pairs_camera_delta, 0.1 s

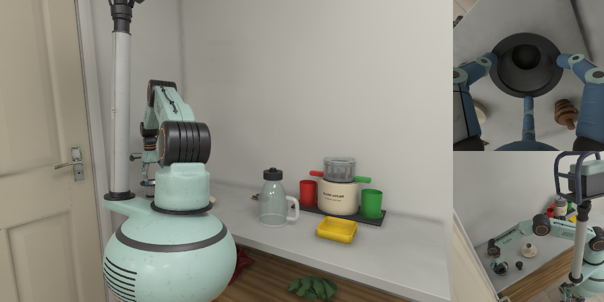R -370 141 1388, 2 98 18, 19 -18 97, 91, tips 0 -56 147, 45 26 147, -45 26 147. Base. Camera 449, -2 -99 -17

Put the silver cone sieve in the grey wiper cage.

position x=+8 y=-12 z=-5 rotation rx=-0.3 ry=+0.0 rz=+0.2 grip=-15 thumb thumb_x=+0 thumb_y=+21 thumb_z=-2 index index_x=-28 index_y=-16 index_z=-6 middle middle_x=+26 middle_y=-15 middle_z=-5 | base forward=+0 left=+0 turn_left=+0.0
